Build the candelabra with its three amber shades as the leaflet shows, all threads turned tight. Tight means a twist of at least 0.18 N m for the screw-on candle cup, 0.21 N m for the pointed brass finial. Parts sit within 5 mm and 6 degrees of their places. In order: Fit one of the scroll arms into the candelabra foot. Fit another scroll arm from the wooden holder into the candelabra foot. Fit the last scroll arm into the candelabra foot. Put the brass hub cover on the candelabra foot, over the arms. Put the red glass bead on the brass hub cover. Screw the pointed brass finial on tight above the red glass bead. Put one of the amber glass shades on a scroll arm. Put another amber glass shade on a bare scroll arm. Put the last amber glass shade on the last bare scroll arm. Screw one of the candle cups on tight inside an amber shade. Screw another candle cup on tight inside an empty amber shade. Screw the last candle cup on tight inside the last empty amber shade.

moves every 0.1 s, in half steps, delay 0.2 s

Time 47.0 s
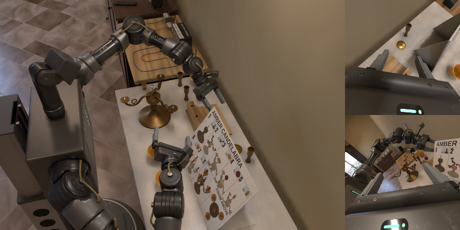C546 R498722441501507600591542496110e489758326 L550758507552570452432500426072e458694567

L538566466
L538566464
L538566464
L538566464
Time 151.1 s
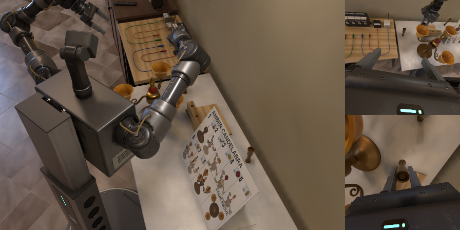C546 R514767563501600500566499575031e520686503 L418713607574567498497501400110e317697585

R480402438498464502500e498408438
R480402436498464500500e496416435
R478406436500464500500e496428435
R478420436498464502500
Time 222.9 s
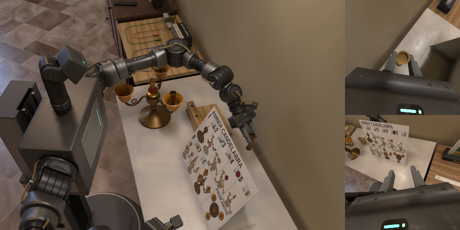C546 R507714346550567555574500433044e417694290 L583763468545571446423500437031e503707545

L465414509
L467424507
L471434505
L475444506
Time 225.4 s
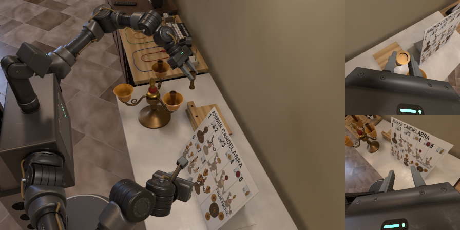C546 R505713392527567570593500464044e442693306 L518728531561571465450500413031e419686579

L502500496 B462497565
B467498555
B474498543
R502502496 L504500496 B481499533
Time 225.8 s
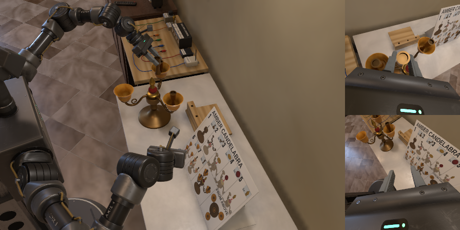C546 R497713417511567574599500485044e453693320 L479728555567571480471500404031e372686581

B488499520
R504502498 B495499508
L504502498500502500500
R502500498
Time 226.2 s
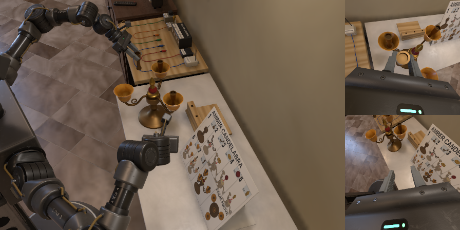C546 R490713427504567574600500495044e457694326 L459728563569571487481500402031e351686579

L502500500
hold
hold
hold
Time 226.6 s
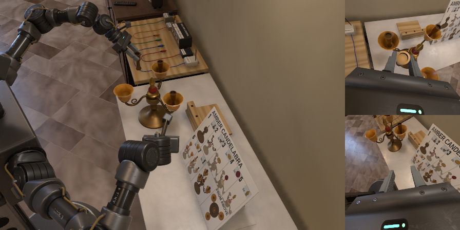C546 R491714427503567574600500495044e457694327 L460728563569571486480500402031e350686579

hold
L493498487500496500500 B500500500
L485496470500490500500
L473492447500484500500
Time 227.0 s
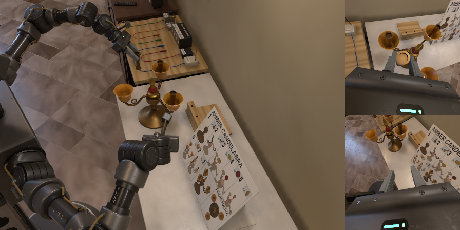C546 R491713427503567574600500495044e457694327 L460728563569571486480500402031e350686579

L465490430500480500500
L460490420500476500500
L460490416500474500500
L462492420500476502500
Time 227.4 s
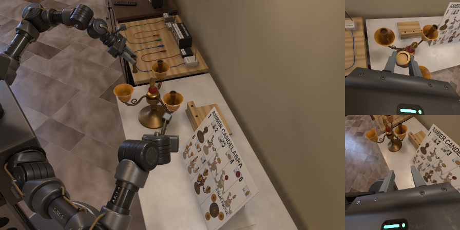C546 R491713427503567574600500495044e457694327 L455727554570571493490500400031e348684578

L465494428500478502500
L472500443500482500500e523458466
L478508456500486500500
L485520472500490500500
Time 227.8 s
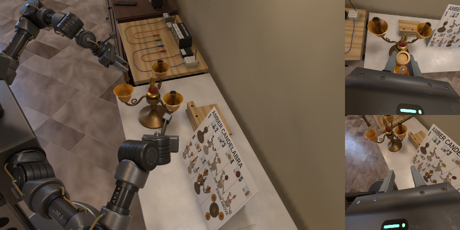C546 R491713427503567574600500495044e457694327 L447725538570571505507500400031e352676573

L491528487
L498526496
L500518498498500502500
hold
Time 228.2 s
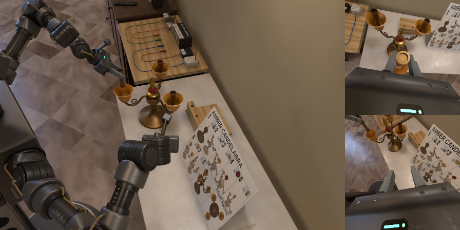C546 R491713427503567574600500495044e457694327 L444729532569571511515501401031e356673569

hold
hold
hold
L500514504500500498500
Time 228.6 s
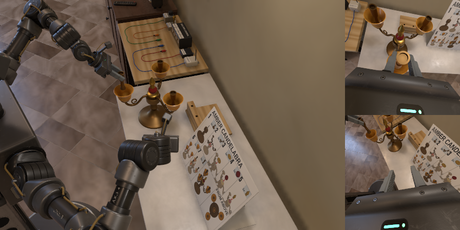C546 R491713427503567574600500495044e457694327 L444731531569572510515500401031e357674570

L500530504
L500548504502500498500
L500554502
L500548500
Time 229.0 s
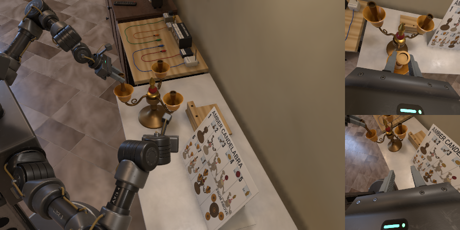C546 R491713427503567574600500495044e457694327 L444735532570571511515500401031e357676570

L500534500
L498522500
L498516500
hold
